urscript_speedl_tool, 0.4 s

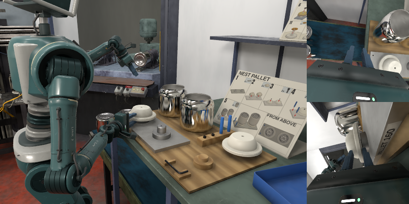R -92 434 1072, 47 2 88, -1 100 -2, 27. L -104 279 1378, 49 85 19, 37 -1 -93, 24. Base. Camera 497, 0 31 95, 100 0 0

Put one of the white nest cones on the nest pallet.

speedl(in_tool([0.001, 0.010, -0.020, -0.20, 0.00, 0.00]), a=5) # right
rq_move(193) # right
speedl(in_tool([0.000, 0.000, 0.000, 0.00, 0.00, 0.00]), a=5) # left
rq_move(200) # left
set_base([0.000, 0.000, 0.000])
